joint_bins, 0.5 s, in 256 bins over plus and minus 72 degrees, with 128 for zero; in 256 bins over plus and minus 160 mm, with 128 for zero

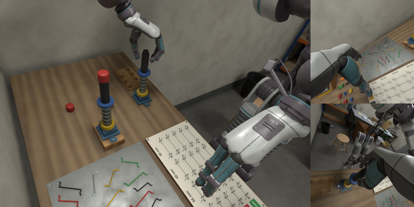R joints -39 120 34 108 137 -81 -120, 487 -361 229, 0 0 -100, -82 57 0, 39, tips 20 28 153, 34 90 154, 9 86 154. L joints 65 47 -49 132 41 -99 62, 584 143 256, 0 0 -100, -100 0 0, 119, tips 21 13 152, 30 -130 154, 6 -130 154. Torso joints 540. Base. Camera 875 216 644, -46 -56 -69, -83 55 11

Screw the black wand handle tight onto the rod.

128 128 128 128 128 128 128 64 129 132 128 128 123 128 128 124 129 128 128 128 128 128 128 128 255 128 128 128 128 128 128 128 128 128 128 128 128 128
